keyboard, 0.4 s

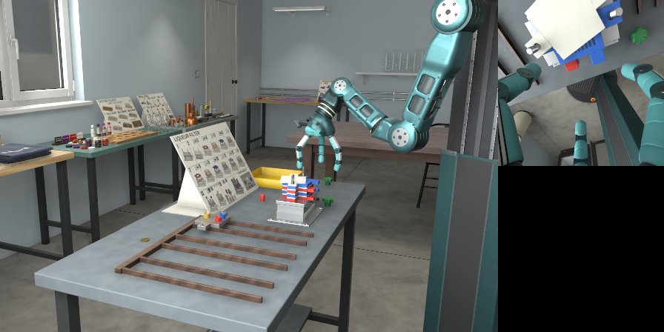R 230 325 1489, 1 100 1, 96 -1 28, 116, tips 0 -66 152, 58 33 153, -58 33 153. Base. Camera 1316, 0 22 98, 100 -1 0

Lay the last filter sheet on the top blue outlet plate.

> a52 f10 w32 k1 q26
